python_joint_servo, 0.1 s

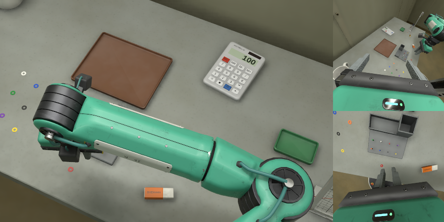R joints 88 17 -81 116 -97 97 77, 450 28 88, 14 4 -99, 37 -93 1, 20. L joints 59 57 -16 92 -68 91 -31, 599 371 304, 32 -79 -52, -92 -40 4, 110. Torso joints 540. Camera 113 -289 962, 49 20 -85, 42 -91 3
right.servo_j([1.532, 0.293, -1.408, 2.033, -1.686, 1.701, 1.338])
right.gripper.move(0.020)
left.servo_j([1.034, 1.003, -0.278, 1.613, -1.192, 1.585, -0.542])
left.gripper.move(0.110)
torso.move(0.540)

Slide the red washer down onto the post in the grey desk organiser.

right.servo_j([1.477, 0.222, -1.443, 1.959, -1.669, 1.688, 1.359])
left.servo_j([1.035, 1.002, -0.278, 1.614, -1.192, 1.584, -0.540])
